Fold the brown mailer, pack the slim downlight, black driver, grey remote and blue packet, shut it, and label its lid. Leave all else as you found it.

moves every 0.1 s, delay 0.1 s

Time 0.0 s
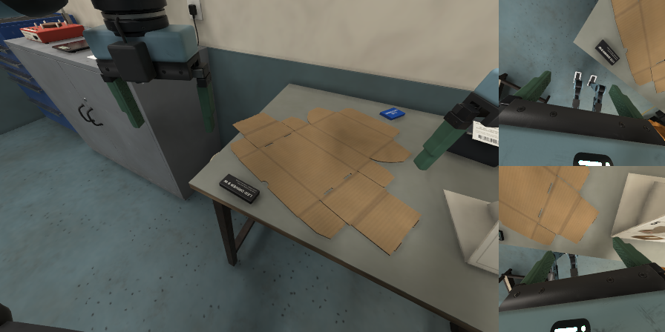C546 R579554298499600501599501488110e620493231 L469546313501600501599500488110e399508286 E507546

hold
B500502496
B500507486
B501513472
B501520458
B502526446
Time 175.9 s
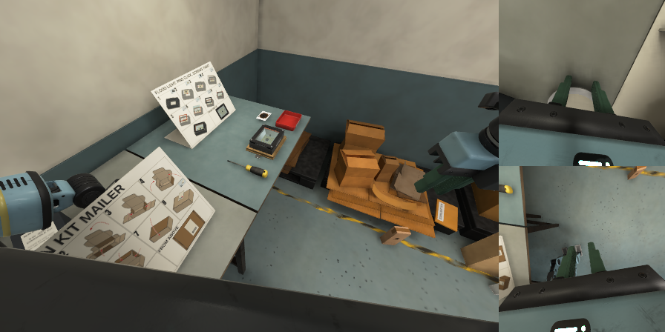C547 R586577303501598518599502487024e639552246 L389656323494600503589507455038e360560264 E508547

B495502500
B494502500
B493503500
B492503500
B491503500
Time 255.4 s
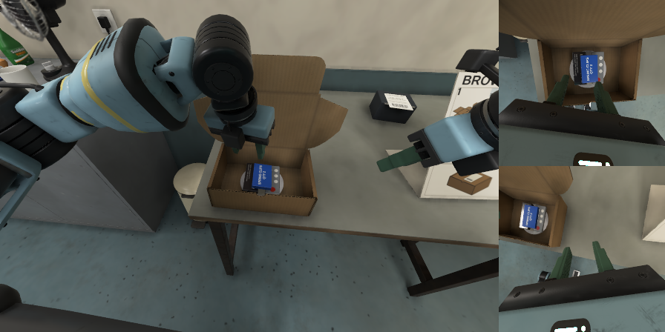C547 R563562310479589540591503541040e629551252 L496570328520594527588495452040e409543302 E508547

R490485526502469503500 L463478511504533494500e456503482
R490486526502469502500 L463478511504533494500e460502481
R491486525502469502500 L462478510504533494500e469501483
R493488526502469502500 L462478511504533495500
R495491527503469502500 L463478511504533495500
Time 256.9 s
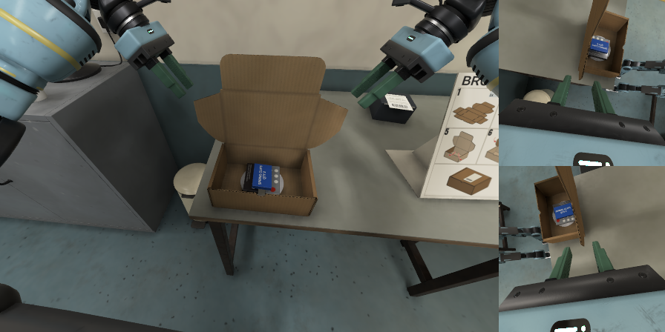C547 R558552344446584504511503599040e603544277 L463550354554584492488497401040e402541299 E508547

hold
L501500501
hold
hold
hold
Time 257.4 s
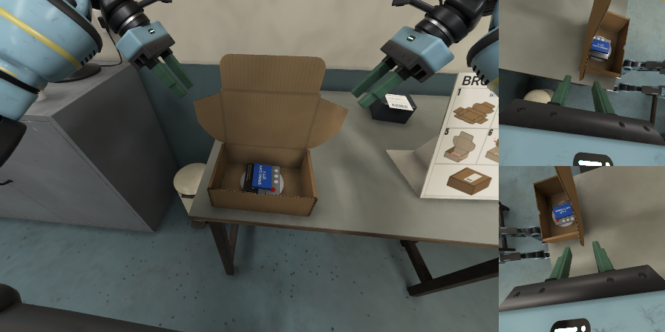C547 R558552344446584504511502599040e603544277 L464550354554584492489498401040e402541299 E508547

R496505498501500500500 L503505497501500500500
R492511497502500500500 L506511495502501500500
R490515498502500500500 L508515496502501500500e494509497
R490516500 L511517498e497506499
R489517501 L512518498e499509499
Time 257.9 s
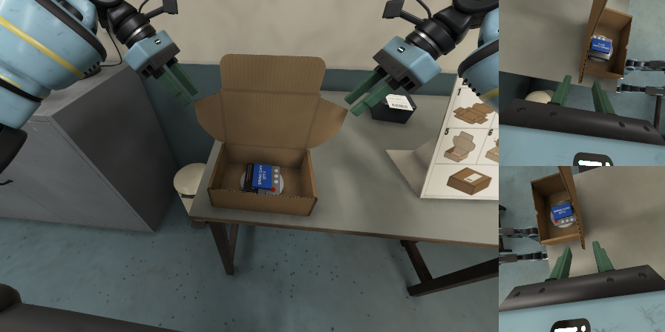C547 R555558343446584506511500599040e605548276 L467556353554584494488500401040e400544298 E508547

R489517502500500500495 L510516498500500500495
R493510501 L506510499
R497504500500500500495 L502504500500500500495
R500500500500500500495
R500500500500500500495 L500499500500500500495
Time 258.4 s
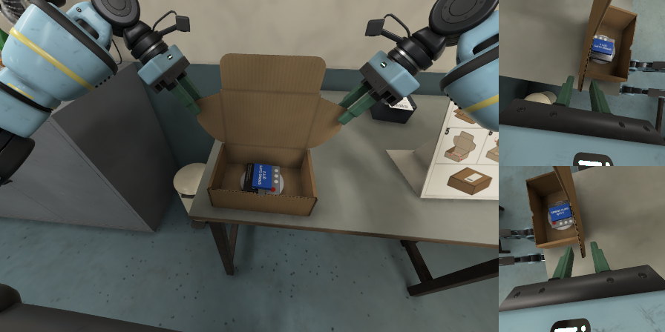C547 R552562344446584506511500599030e604551276 L470561352554584494488500401030e401547298 E508547

R500500500500500500495
R500499500500500500495 L500500500500500500495
R501500500500500500495
R500500500500500500495 L500500500500500500495
R500500500500500500495
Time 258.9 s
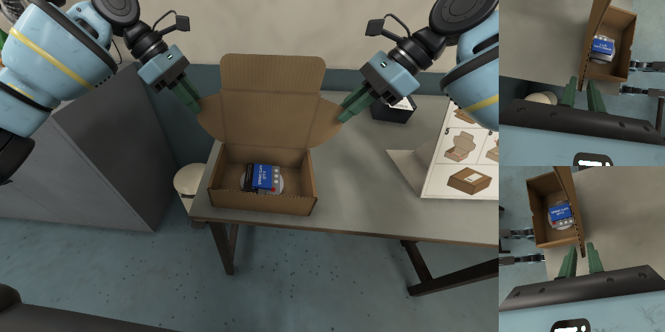C547 R552562344446584506511500599018e604551276 L470560352554584494488500401016e401547298 E508547

R500500500500500500495 L500500500500500500495
R500500500500500500495
R500500500500500500496 L500500500500500500497
R500500500500500500497
L500500500500500500497
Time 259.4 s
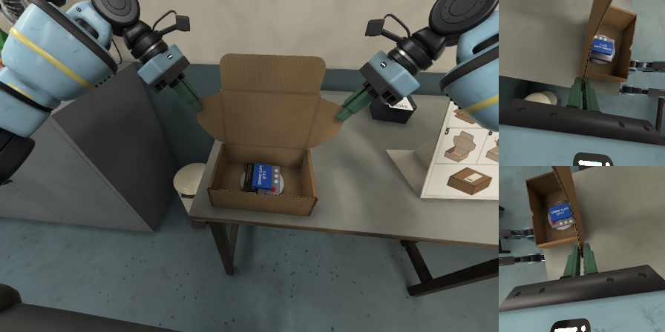C547 R552562344446584506511500599004e604551276 L470560352554584494488500401005e401547298 E508547

R500500500500500500497
hold
hold
R500500499500502500500 L500500499500498500500
R499500494501513500500 L500500494500487500504
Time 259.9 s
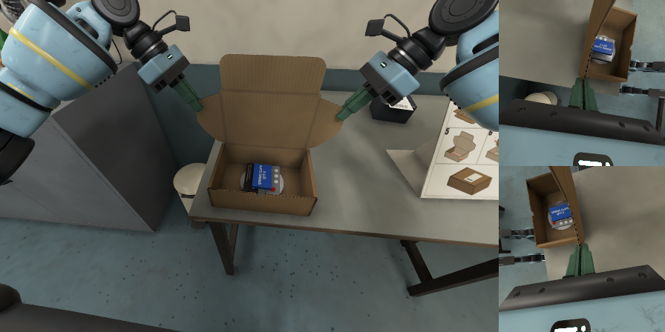C547 R552562344446584506512501599002e604551276 L470560352554584494489500401002e400547298 E508547

R497500488502526500504e526509481 L500500488501475500500
R495500485503531500500 L502501484502469499500
R493500486503532501500 L503501484502468499500
R491501488503532501500 L505501486502468499500
R490501489504532501500 L507502487502468498500
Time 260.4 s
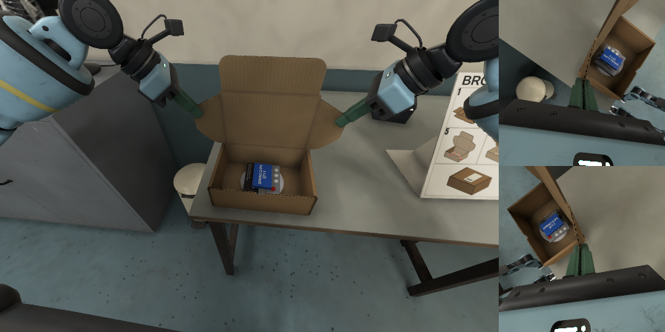C547 R549562337458583537562497579002e615556267 L471561345550583527542504409002e387549291 E508547

R489502490504532502500 L509502488503468498500e495495497
R488502493504532502500 L510503490503468498500e504493503
R487503495505531503500 L512503492504468497500
R486503497506531503500 L513504494504468496500
R486503499506532504500 L514504496504468495500
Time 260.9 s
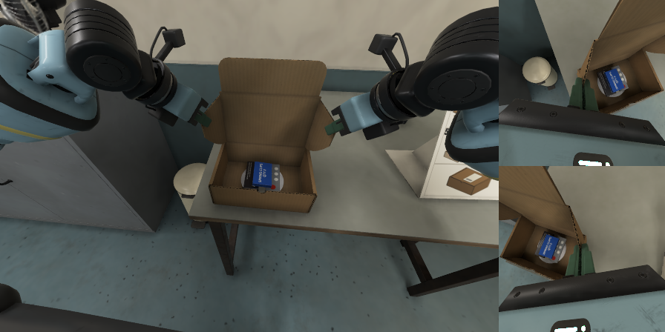C547 R542564333485578561595495530002e612556269 L476562340528577557586505450002e390547293 E508547

R485504502506532504500 L514504499504469495500
R485504505506531505500e471492521 L515505501505469495500
R486505505507529505500e475481518 L514506502506471494500
R491510500513518503500e489486508 L509510499512482495500
R496515494520506500500e505502497 L503516494519493496500e502512500
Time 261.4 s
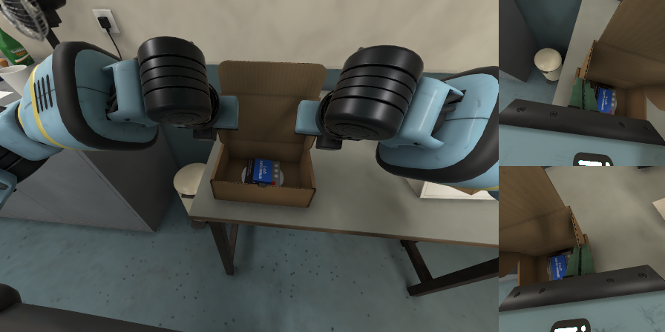C547 R535566333514567573598502479002e600551278 L483565339503567574600498498002e407548301 E508547

R499519491522500498500 L500519491522499497500
R499520491522500498500 L499521491522500498500
R499521492522500498500 L499522493522500498500
R499521493520500498500 L499522493520501498500
R499513496512500499500 L499514496512501499500
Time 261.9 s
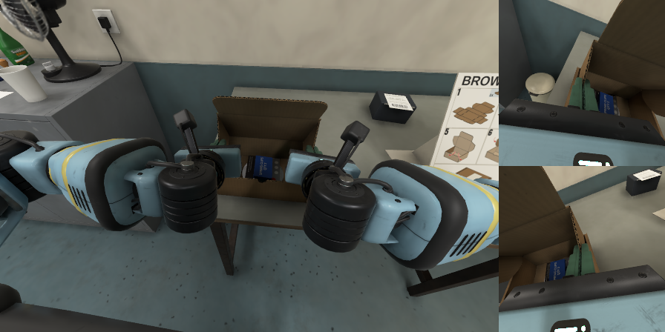C547 R535576328517530594598506480002e603562275 L483575334505530595600493497002e405560299 E508547

hold
R500501500 L500502501
R500501500 Le502497501
hold
hold
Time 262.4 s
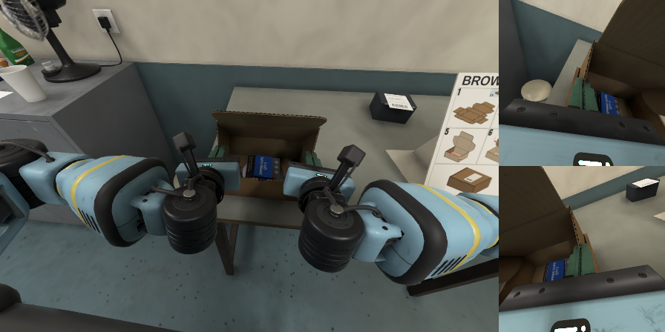C547 R535577328517526595598506481002e603563275 L483576333506526596600493496002e405560299 E508547

R500501500499500500520 L500502500499500500490
hold
hold
hold
R500497499498498501500
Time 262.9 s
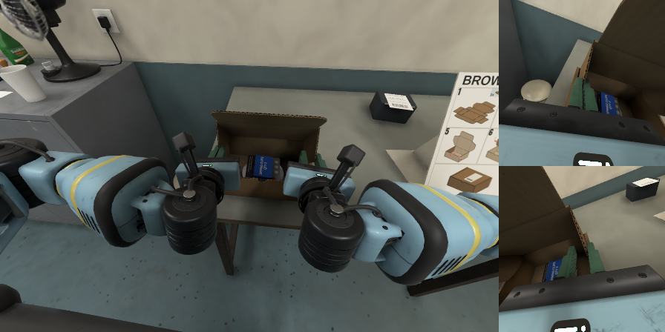C547 R535578328517527595598506481022e603563275 L483576333506526596600493496002e405560299 E508547

R502488490491492502500
R505478483483484502478
R513479489484476498500
R519484500489470494500
R520485506492468493500
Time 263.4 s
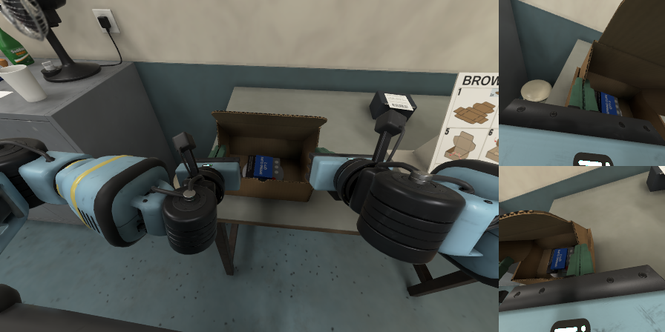C547 R540569324488547587599503512000e621553261 L483576333506526596600493496002e405560299 E508547

R516480506494467493500
R508475505494469494500
R500472504495471494500
R495472503495471494500
R493472502494471494500
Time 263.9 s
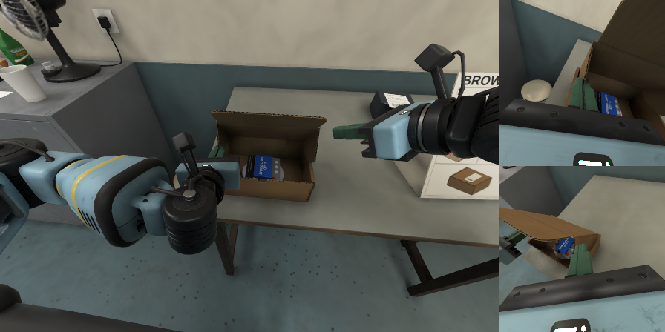C547 R543556326450559564577497563000e632542248 L483576333505526596600493496002e405560299 E508547

R489472501494470494500
R482475501494468494500e479486529
R475480500494469494500
R469488500495476495500
R465496501497485497500
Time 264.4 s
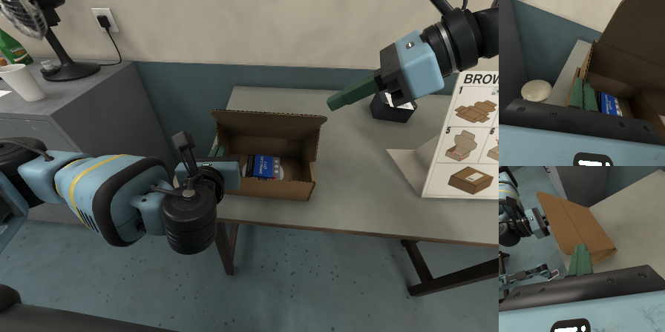C547 R532543326433570525535499594000e620534263 L483575333505526596600493496002e405560299 E508547

R465501503499493498500
R465503504e479494518
R465503504e480493515
R465502504e479496515
R465503504e478495514
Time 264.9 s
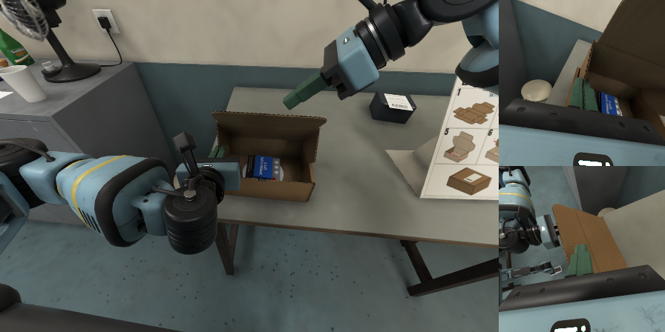C547 R513545329433571520528500596000e607533273 L483576333505526596600493496002e405560299 E508547

R469504501e482496511
R482509492500502500500
R493515485500505501500
R499520483500511501500
R499525483500515500500 L500501501
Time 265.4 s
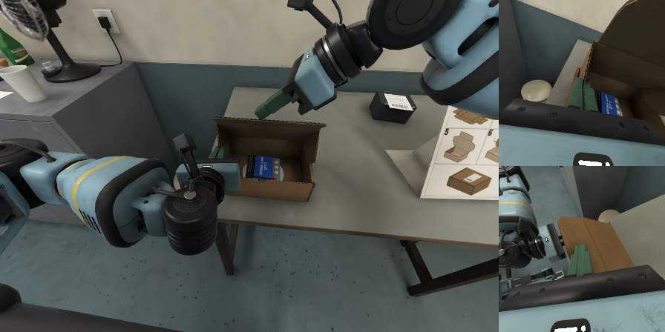C547 R504551324434570526537500593000e605533274 L483576333505526596600493496002e405560299 E508547

R499528488500518499500 L500499501499500500500
R500529494500519500500
R500530501501520503500
R501527504502519504500e499505502
R501518502500511502500
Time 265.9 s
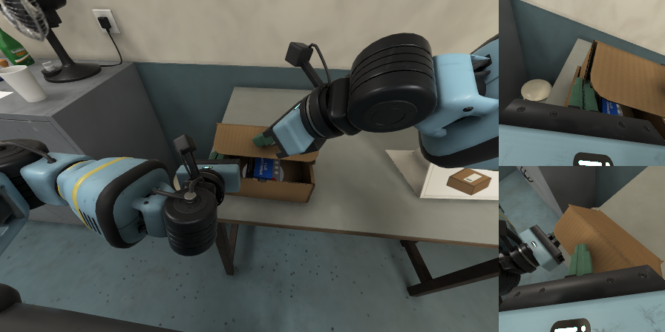C547 R504564323445567550566499575000e608533273 L483577333506526596600493496002e405560299 E508547

R500506499499501500500
R500496495497492497500
R500489493496487496500
R500485494497487497500
R500487496499489499500 L500500501501499500520
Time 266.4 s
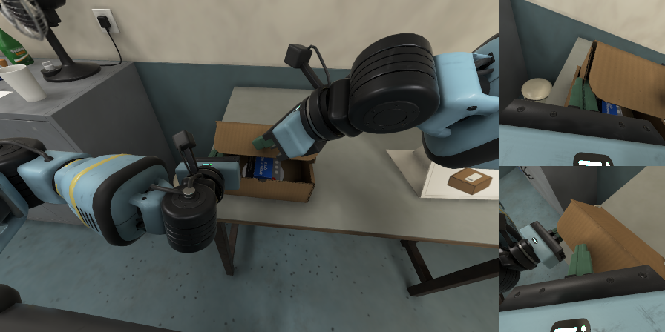C547 R504560320442570540557500582000e608531272 L483576333506528596600493496002e405560299 E508547

R500493499
hold
hold
L499499495
L496495483
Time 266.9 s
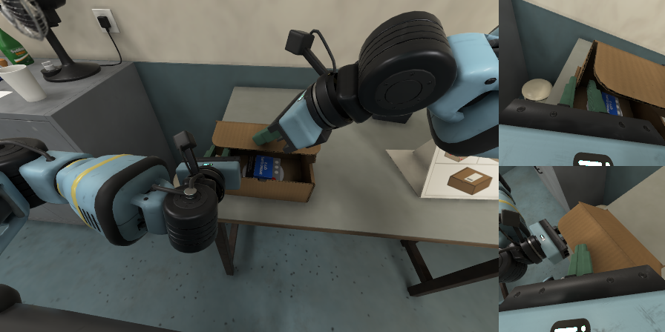C547 R504558320440570537552500585000e608531272 L482576333505527596600493497022e405560299 E508547

L489493477497500501500
L476496488485500502500e475487492
L467499501475503504500
L469500509477514506500
L476501512483525507500
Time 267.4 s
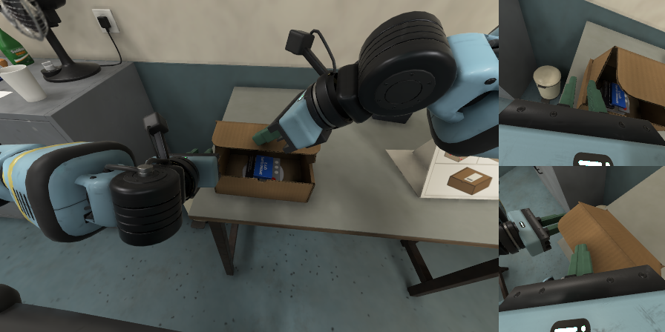C547 R504558320439570537552500585000e608531272 L471574329510552585599498489022e389554291 E508547

L480501515486531507500
L483499516487532507500
L486498518488530506500e476481474
L489499519488528505540e490484488
L498499521485521496540
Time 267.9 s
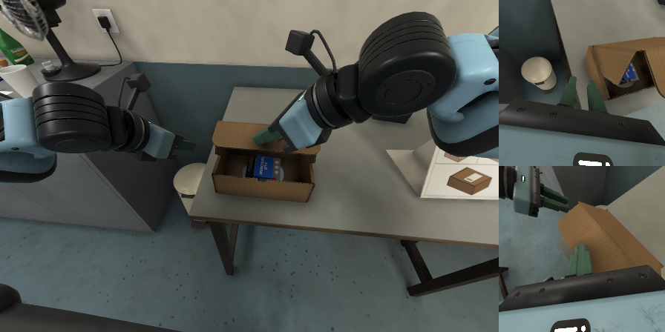C547 R504559320440570538553500585000e608531272 L462574337541573555579501439029e370545275 E508547

L509499522481513486540
L515498523478509481540
L516497524478508480540
L516497524477507480535
L515497523477507480500
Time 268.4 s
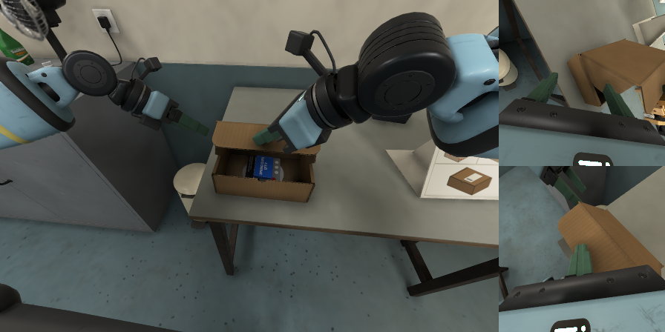C547 R504559320440570537553500585000e608531272 L469572350572568516559453434101e379550284 E508547

L514496523478507481500
L514496523479506482500
L519501516485504487500
L527512505493502494500e523509511
R500500500 L524512499e511506504
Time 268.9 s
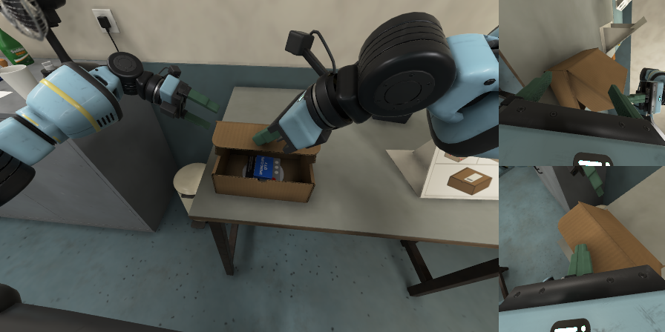C547 R504559320440570537552500585000e608531272 L479573359588547489536422449107e397557296 E508547

L512507498e503502501
hold
hold
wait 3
L499500500
hold
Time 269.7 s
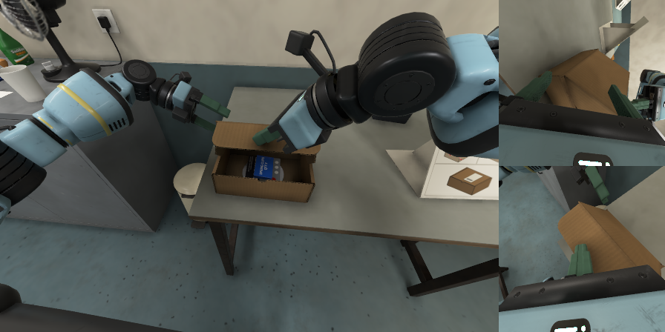C547 R504559320440570537553500585000e608531272 L482575358588547490536422449107e398557296 E508547

hold
L501501500
L508504500501501500500
L516508500
L526513497500501500500
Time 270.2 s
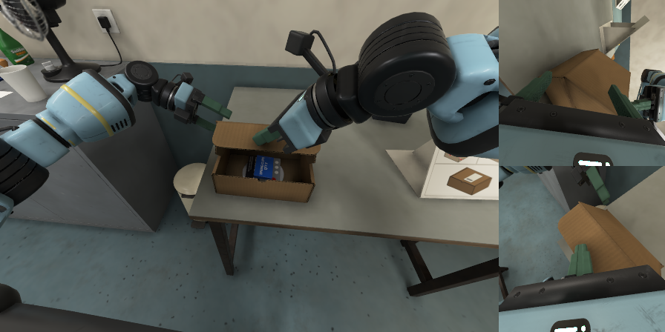C547 R504559320440570537553500585000e608531272 L485576358587547489536422448107e400558297 E508547

L531517495500501500497
L525514494
R500502500500501499500 L513509495501500500500
R500511501500507500500 L504503497502500499500
R500520503501514502500 L500502498502501499500
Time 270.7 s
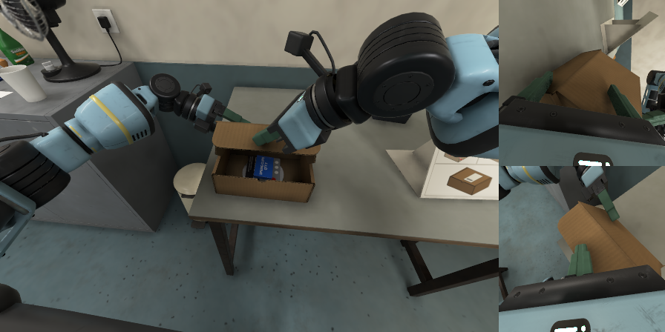C547 R504560320441570540556500583000e608531272 L495582356588547489535423446104e404562298 E508547

R500524506503518503500 L500502498501501500500
R501523509504519504500e495509505 L500502498501501500500e499500500
R502521511504518504500 L500502498501501500500e498497500
R502519512504517504500 L499502498502502500496e498499499
R501520506503514503500 L498504497506504499500
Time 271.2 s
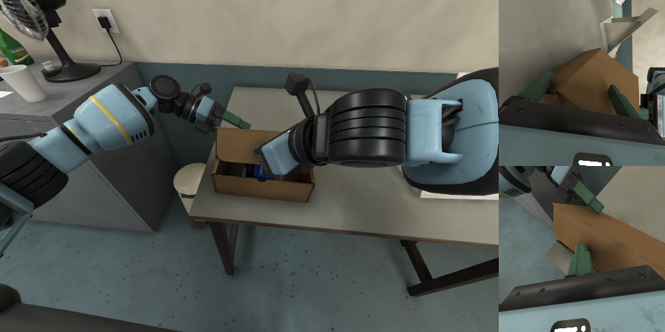C547 R504571324453564561579499561000e605536275 L495582355587547489533425442104e404562298 E508547

R501523498502510502500 L497505496509506498493
R500522495 L497505496511506498500
R501519496 L498505496510506499500
R501515496500501500500 L498505497509505499500
R501511496 L497505498508504499495
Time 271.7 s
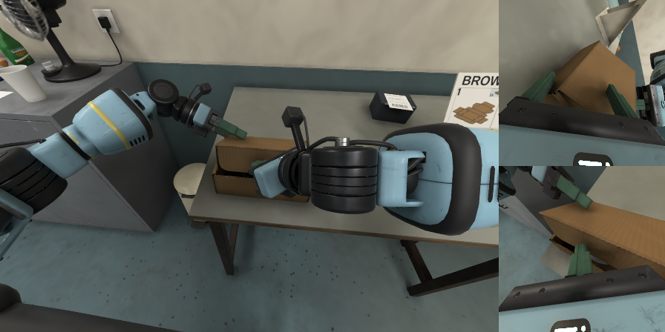C547 R503581321457562566584500554000e604544277 L494584354588547489524437426097e402565297 E508547

R501509497 L497505498507504499500
R501507498 L498506498507505500500
R501504499 L499506498505503501500
hold
L499505499501501501500
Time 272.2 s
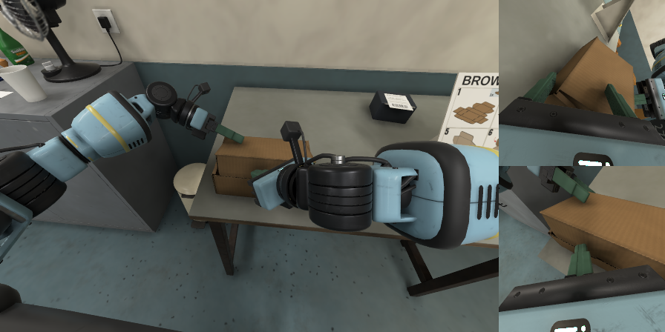C547 R503584319457562566584500554000e603546277 L493585353588546489520443420092e401566296 E508547

hold
hold
R504489494498499498500e503483498 L499505498503502501496
R507479488494497495500e503472497 L498506498504502501500
R509476496493496494500e504470495 L498505499505502501500e497499499
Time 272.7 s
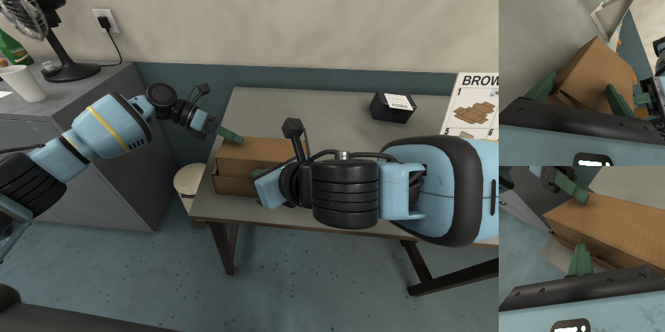C547 R505579316458566563583500556000e604540276 L493585353588546489518445418092e401566295 E508547

R510481510492496494500 L498505499505502501500
R508491525492496494500 L499502499505502500500
R506506531492496495500 L498503499503502500505
R503517519 L493499502
R501524503499499499500 L486494504500500501500
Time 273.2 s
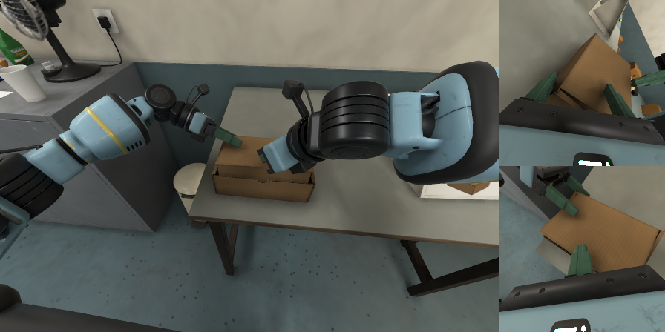C547 R508578326460577551579500561000e604535275 L491586352588547489516450415093e400566295 E508547

R500521496 L473484505
R500516497 L462476503500500500460
R499513498e498503501 L462465493500500500460
R499512498 L469457481500500500460
R500506499 L473453475500500500460e469479483
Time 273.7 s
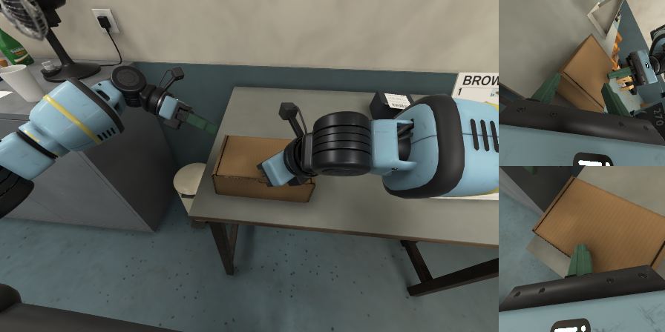C547 R508587325461576551579499561000e604539276 L474571350587547490517450415064e389560290 E508547

R501501498 L476457475499500500466e473482483
R507487495 L485473485e485488490
R513472490 L495491495
R516465487
R515467488
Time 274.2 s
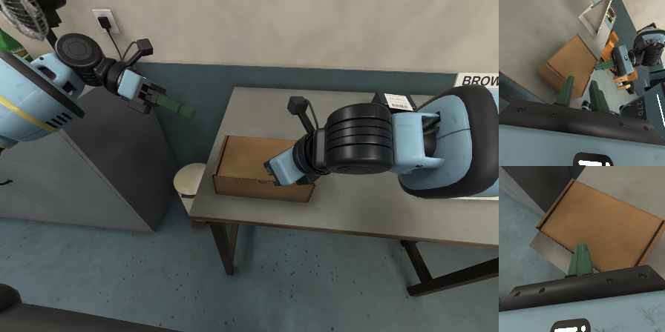C547 R513577321461576551579500561000e609535272 L468559343587547489517450415030e381554286 E508547

R509480492
L500500500
hold
hold
hold
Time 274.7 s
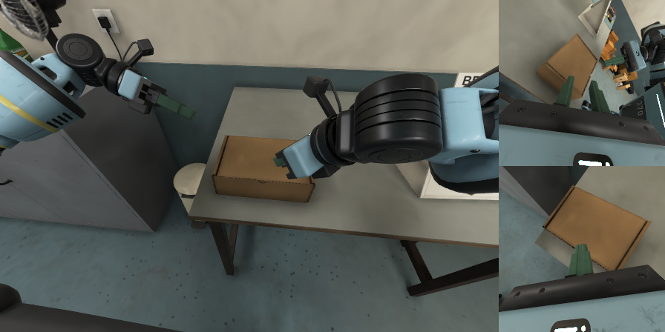C547 R515572319461576551579500561000e611532270 L468559343587547489517450415030e381555286 E508547

hold
hold
R499499501
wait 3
R524499489499494498500 L502504513514500505500
R549498479497488496500e542499460 L504507526529499511500
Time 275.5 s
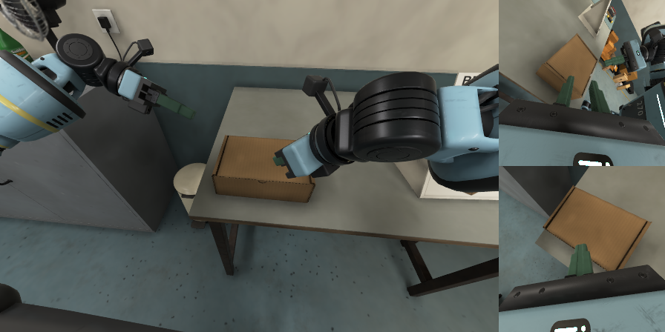C547 R518572317460577549577499564000e614532268 L468560345586550493518457412030e382554286 E508547

R560497474497486495500 L506506530534498514500
R559497474497485495500 L505506530534498514500
R558497475497485495500 L503506532535498514500e501492502
R558498475496485495500 L503506532535498514500
R559497474496485495500 L504503531535498514500
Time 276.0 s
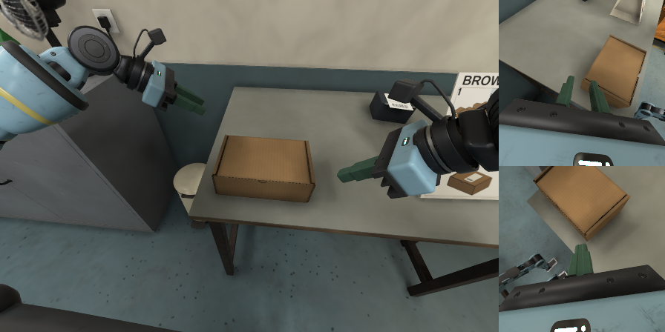C547 R550570304456583534557497582000e635535240 L470563362571562533524523406030e383550288 E508547

R560497474497484495500 L504503531534498513500
R560497474497484494500e514505453 L504502532534498513500
R559497474496485494500e510502458 L503503531534498514500
R559497474496485495500 L504501530535498514500
R560498475496485495500 L504501530535498513500
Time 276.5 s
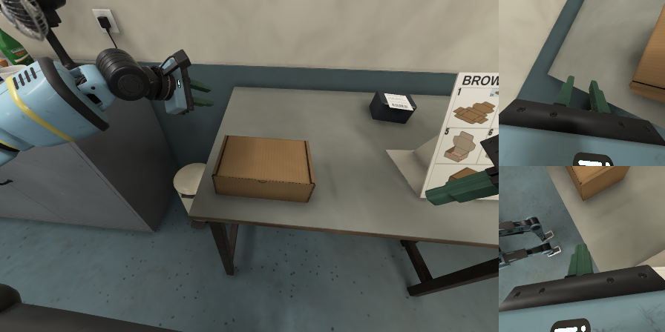C547 R581568290456588517532498595000e642539216 L472564379555544571513579440030e386553289 E508547

R559498475497485495500 L506500528534498513500
R555498476497486495500 L505500526531498512500e517536504
R536499484497491497500 L503500516521499508500
R514499494 L499501507
hold
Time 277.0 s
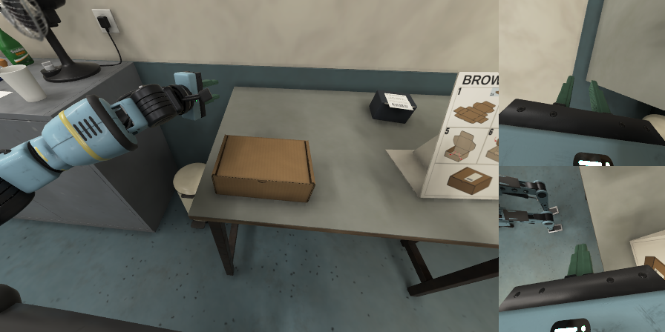C547 R603567280459591506514500599000e643541206 L474563389548518586499598480030e391565291 E508547

R500500500500500499500
hold
hold
L500501500e499497500
Le498488502
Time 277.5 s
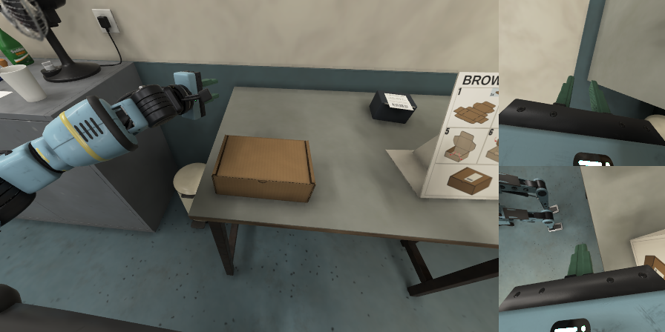C547 R603567280460591506514500599000e643541206 L474564389548518586499598479030e391564291 E508547

Le496482502
Le496480502
Le497479502
Le498479502
Le499479502
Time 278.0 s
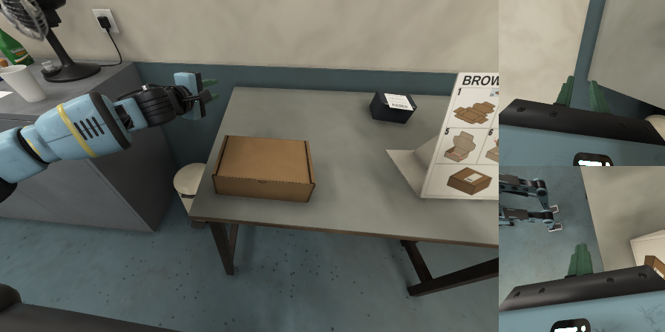C547 R603567280460591506514500599000e643541206 L474564389548518586499598480030e390554292 E508547

Le500481502
L499500500500499500500e501480502
Le500482501
hold
hold
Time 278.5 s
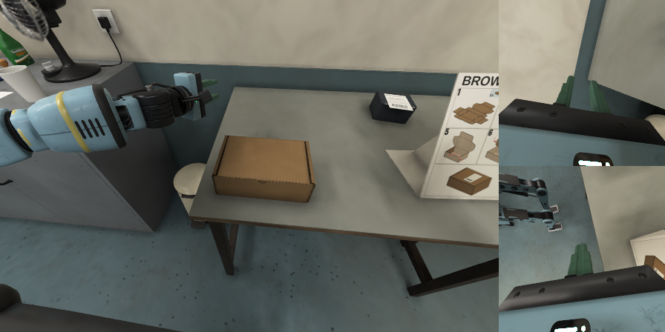C547 R603567280460591506514500599000e643541206 L474564389547518586500598480030e389546292 E508547

hold
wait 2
B501498499
B502495497
B504491495
B505487493
